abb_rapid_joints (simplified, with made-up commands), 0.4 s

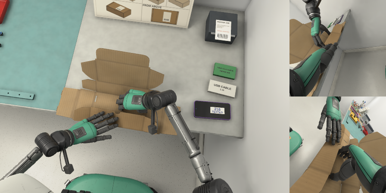R joints 32 32 -42 91 70 -67 -59, 459 -77 817, 10 1 -99, 5 100 1, 72, tips 14 3 124, 21 91 125, 4 89 125, -13 90 122, -28 90 109. L joints -10 30 -27 120 33 -47 -21, 337 55 784, 14 -13 -98, -61 77 -18, 31, tips 55 -104 75, 27 -143 97, 5 -157 97, -18 -151 88, -40 -124 84. Torso joints 307. Base. Camera 148 -140 1829, 34 2 -94, 14 -99 3
T_ROB_R: MoveAbsJ [32.5,31.6,-41.9,90.6,69.7,-67.1,-58.8], v10, fine, tool0;
T_ROB_R: g_MoveTo 72.3;
T_ROB_R: Set_thumb [13.6,3.2,124.2];
T_ROB_R: Set_index [21.3,91.5,125.3];
T_ROB_R: Set_middle [3.9,89.5,124.8];
T_ROB_R: Set_ring [-12.9,90.2,121.8];
T_ROB_R: Set_little [-27.5,90.3,108.8];
T_ROB_L: MoveAbsJ [-9.9,30.4,-27.4,119.9,32.9,-46.5,-20.7], v10, fine, tool0;
T_ROB_L: g_MoveTo 31.5;
T_ROB_L: Set_thumb [55.2,-103.8,74.8];
T_ROB_L: Set_index [26.8,-143.5,96.7];
T_ROB_L: Set_middle [4.8,-157.2,96.9];
T_ROB_L: Set_ring [-17.7,-151.1,87.9];
T_ROB_L: Set_little [-40.4,-123.9,84.1];
Set_torso [306.7];
Set_base [0.0,0.0,0.0];

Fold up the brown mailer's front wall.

T_ROB_R: MoveAbsJ [32.4,31.2,-42.5,89.2,69.5,-67.2,-59.7], v20, fine, tool0;
T_ROB_R: g_MoveTo 57.5;
T_ROB_R: Set_thumb [16.6,6.6,124.5];
T_ROB_R: Set_index [23.3,86.5,125.6];
T_ROB_R: Set_middle [3.9,89.6,124.7];
T_ROB_R: Set_ring [-13.0,90.6,121.6];
T_ROB_R: Set_little [-27.9,91.6,108.0];
T_ROB_L: MoveAbsJ [-7.7,29.6,-27.5,119.8,33.3,-52.7,-18.2], v30, fine, tool0;
T_ROB_L: g_MoveTo 26.5;
T_ROB_L: Set_thumb [55.4,-104.2,75.0];
T_ROB_L: Set_index [26.6,-142.8,97.3];
T_ROB_L: Set_middle [2.0,-147.2,108.1];
T_ROB_L: Set_ring [-24.9,-141.4,100.2];
T_ROB_L: Set_little [-39.4,-119.8,89.1];
Set_torso [305.7];
Set_base [0.1,-0.1,0.0];
